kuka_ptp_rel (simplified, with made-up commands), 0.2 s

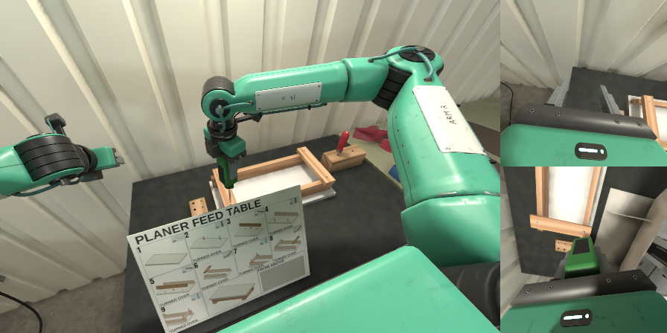R joints 104 34 -99 112 -80 85 145, 513 -102 272, 1 0 -100, -93 -37 0, 42. L joints 99 50 -102 120 -132 70 79, 643 212 282, 72 0 -70, -1 -100 0, 60. Torso joints 711. Base. Head -20 45. Camera 130 -27 665, 67 -25 -70, -35 -94 0

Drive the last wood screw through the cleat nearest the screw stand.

R: PTP_REL {A1 0.05, A2 0.27, A3 0.00, A4 0.32, A5 -0.03, A6 0.02, A7 0.05}
R: GRIP(31.7)
L: PTP_REL {A1 0.02, A2 0.04, A3 0.01, A4 0.10, A5 -0.02, A6 0.04, A7 0.04}
